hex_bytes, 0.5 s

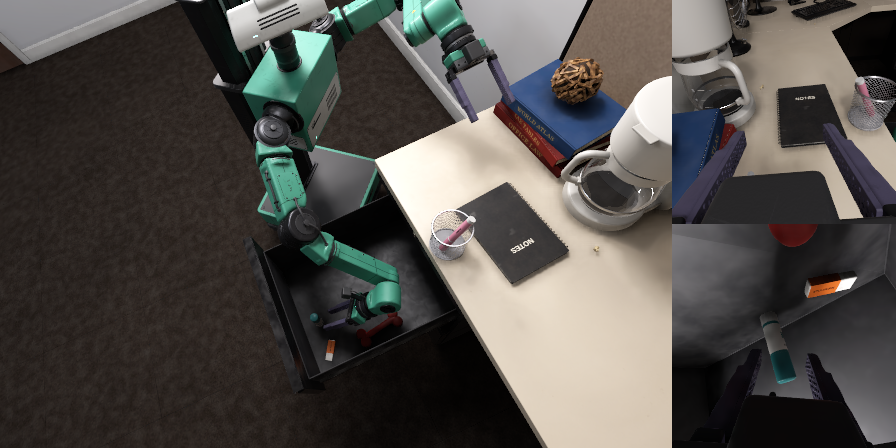R -184 1098 208, -78 62 -10, -16 -35 -92, 46. L 241 642 560, 39 46 -80, -90 0 -44, 80. Camera 1184, -14 89 43, 99 15 0

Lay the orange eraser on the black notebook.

88289881DAC8A35CF26D3800800800800800800000
